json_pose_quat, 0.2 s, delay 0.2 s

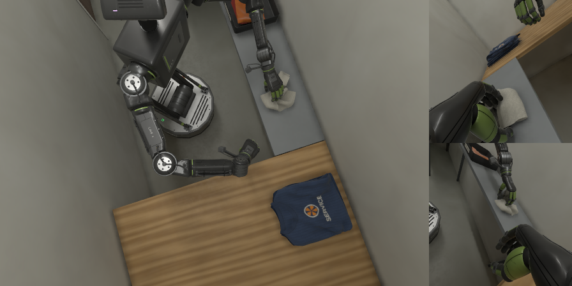R 545 -233 106, 0 0 -100, 20 98 0, 24, tips 15 27 125, 21 66 125, 4 66 125, -13 67 122, -28 68 109. L 566 105 27, 24 -19 -95, -73 61 -31, 58, tips 15 -11 124, 21 -83 126, 4 -83 125, -12 -84 121, -27 -86 109. Base. Camera 450 -398 1218, -5 12 -99, 92 40 0
{"right": {"position": [0.545, -0.233, 0.106], "rotation": [0.000, 0.102, 0.995, -0.001], "gripper": 0.024, "thumb": [0.015, 0.027, 0.125], "index": [0.021, 0.066, 0.125], "middle": [0.004, 0.066, 0.125], "ring": [-0.013, 0.067, 0.122], "little": [-0.028, 0.068, 0.109]}, "left": {"position": [0.566, 0.105, 0.027], "rotation": [0.070, -0.420, 0.894, -0.142], "gripper": 0.058, "thumb": [0.015, -0.011, 0.124], "index": [0.021, -0.083, 0.126], "middle": [0.004, -0.083, 0.125], "ring": [-0.012, -0.084, 0.121], "little": [-0.027, -0.086, 0.109]}, "base": [0.000, 0.000, 0.000]}

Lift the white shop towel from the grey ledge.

{"left": {"position": [0.566, 0.105, 0.026], "rotation": [0.070, -0.420, 0.893, -0.144], "gripper": 0.038, "thumb": [0.015, -0.022, 0.124], "index": [0.021, -0.073, 0.126], "middle": [0.004, -0.072, 0.125], "ring": [-0.012, -0.073, 0.121], "little": [-0.027, -0.075, 0.109]}}
